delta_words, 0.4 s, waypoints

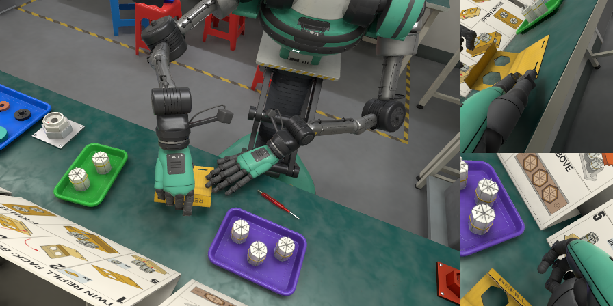R -37 589 374, 1 99 14, 14 14 -98, 29, tips 17 17 111, 16 79 115, 6 43 81, -10 39 69, -21 39 61. L 101 706 508, -20 97 -11, 88 23 41, 30, tips 55 -104 74, 27 -144 96, 4 -154 101, -18 -145 97, -39 -120 88. Base. Camera 1470, 8 75 65, 99 -11 0

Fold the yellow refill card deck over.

R down 1 near 1 tipaway 0 open 67t500472511i505525509m498562545r497559555l493564542 L right 5 down 16 away 1 tipaway 3 tipright 4 close 15t500500500i500502503m499529523r500500500l499498497 B500500500
